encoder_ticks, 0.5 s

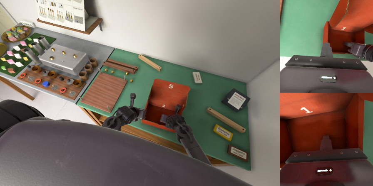R joints 2 11 -39 76 -5 -51 44, 434 -45 17, 32 13 -94, 4 -99 -12, 0. L joints -27 13 -18 112 1 -47 27, 392 122 131, 54 -17 -82, 3 -98 22, 0. Torso joints 945. Base. Camera 112 24 840, 48 18 -86, 36 -93 0
2073,2169,1609,2909,1989,1467,2551,0,1735,2193,1839,3317,2065,1511,2354,0,945,0,0,2048

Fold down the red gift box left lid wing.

2045,2185,1631,2998,1967,1403,2555,40,1732,2194,1838,3321,2068,1511,2353,0,945,0,0,2048
